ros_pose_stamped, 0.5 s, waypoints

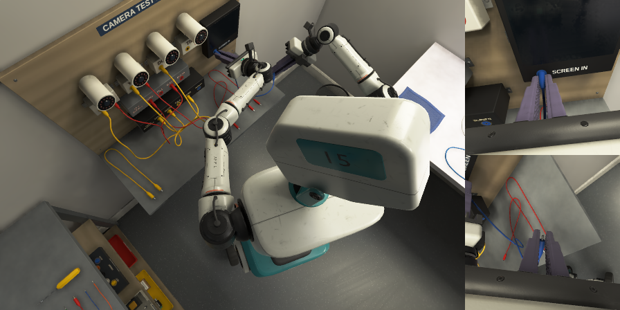R 604 -186 147, 19 54 -82, -28 -77 -58, 11. L 738 18 169, 83 40 -39, 43 -90 0, 11. Base. Camera 2 248 1038, 31 -15 -94, -32 -95 4
right_pose: {position: {x: 0.6043, y: -0.1864, z: 0.1472}, orientation: {x: -0.939, y: 0.162, z: -0.050, w: 0.298}}
right_gripper: {position: 0.0109}
left_pose: {position: {x: 0.7380, y: 0.0179, z: 0.1691}, orientation: {x: -0.814, y: -0.186, z: -0.536, w: 0.123}}
left_gripper: {position: 0.0111}
base: {forward: 0.0000, left: 0.0000, turn_left: 0.000}

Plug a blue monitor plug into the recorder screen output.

right_pose: {position: {x: 0.6063, y: -0.1861, z: 0.1455}, orientation: {x: -0.940, y: 0.163, z: -0.049, w: 0.297}}
right_gripper: {position: 0.0000}
left_pose: {position: {x: 0.7368, y: 0.0183, z: 0.1689}, orientation: {x: -0.810, y: -0.184, z: -0.542, w: 0.123}}
left_gripper: {position: 0.0000}
base: {forward: 0.0006, left: 0.0001, turn_left: 0.000}
